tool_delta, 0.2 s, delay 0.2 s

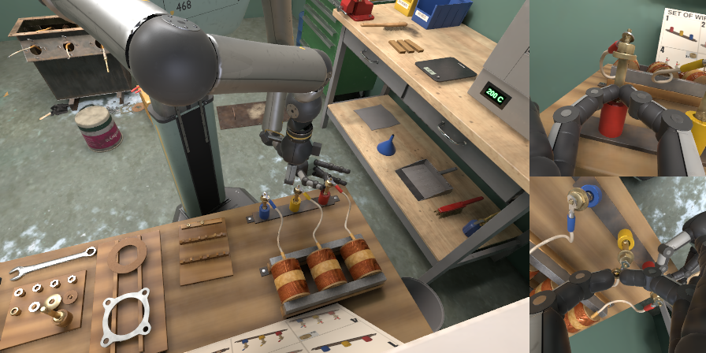R 90 589 494, 0 100 -1, 29 1 96, 4, tips 0 -12 129, 23 81 144, 0 9 131, -23 85 142. L 201 698 550, 43 -19 -88, -90 -10 -42, 0, tips 0 10 145, 23 -96 135, 0 -5 146, -23 -91 138. Base. Camera 762, 2 77 64, 100 -3 0

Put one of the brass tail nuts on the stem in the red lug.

R420545505501499487496t500509495i500496501m500486491r500503498 L499499509500500500501t500498499i500500500m500506499r500500499 B500500500
